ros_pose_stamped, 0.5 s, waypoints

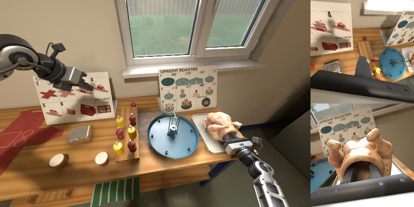R 505 -324 62, 96 26 -13, 26 -97 0, 34. L 469 319 313, 57 -16 -81, -15 -98 9, 0. Base. Head 6 41. Camera 125 9 556, 75 8 -66, 11 -99 0
right_pose: {position: {x: 0.5054, y: -0.3241, z: 0.0622}, orientation: {x: -0.745, y: -0.098, z: -0.654, w: 0.086}}
right_gripper: {position: 0.0335}
left_pose: {position: {x: 0.4690, y: 0.3192, z: 0.3128}, orientation: {x: 0.949, y: -0.057, z: 0.302, w: 0.066}}
left_gripper: {position: 0.0000}
base: {forward: 0.0000, left: 0.0000, turn_left: 0.000}
head: {pan: 0.108, tilt: 0.718}

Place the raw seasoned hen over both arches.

right_pose: {position: {x: 0.5017, y: -0.3107, z: 0.1441}, orientation: {x: -0.701, y: -0.116, z: -0.692, w: 0.128}}
right_gripper: {position: 0.0579}
left_pose: {position: {x: 0.4695, y: 0.2657, z: 0.3435}, orientation: {x: 0.904, y: -0.196, z: 0.343, w: 0.160}}
base: {forward: 0.0000, left: -0.0001, turn_left: 0.000}
